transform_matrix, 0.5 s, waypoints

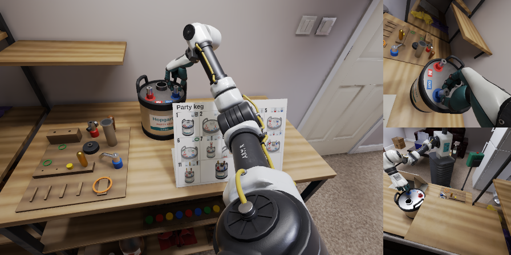R 489 -613 234, -1 -1 -100, 95 30 -1, 14, tips 15 31 124, 23 60 125, 7 60 125, -10 40 60, -21 40 54. Base. Head -56 38. Camera 83 -78 609, 38 -65 -65, -83 -56 7
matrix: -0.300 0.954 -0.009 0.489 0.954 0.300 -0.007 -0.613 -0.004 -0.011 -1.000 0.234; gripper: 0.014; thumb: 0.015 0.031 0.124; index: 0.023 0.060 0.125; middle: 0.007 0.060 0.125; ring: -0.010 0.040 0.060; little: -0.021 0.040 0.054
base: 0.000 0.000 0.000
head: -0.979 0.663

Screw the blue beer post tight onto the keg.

matrix: 0.544 0.839 -0.010 0.488 0.839 -0.544 -0.003 -0.611 -0.008 -0.006 -1.000 0.234; gripper: 0.000; thumb: 0.016 0.040 0.121; index: 0.022 0.057 0.124; middle: 0.006 0.056 0.123; ring: -0.011 0.042 0.056; little: -0.021 0.041 0.052
